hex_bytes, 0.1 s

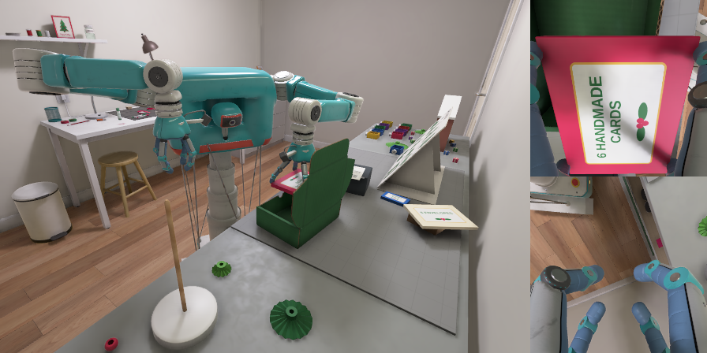R -222 264 622, 1 100 0, -27 0 -96, 43, tips 0 -28 123, 28 0 123, 0 29 123, -28 0 123. L 111 356 720, 1 100 0, -100 1 -8, 126, tips 0 84 116, 85 0 115, 0 -85 115, -85 0 116. Base. Camera 464, 1 43 90, 100 -2 0

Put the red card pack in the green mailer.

800800800800800800A7B8008008008008008008008008008008008008AD84582880180483F000800800800800800800800800800800800800800800800
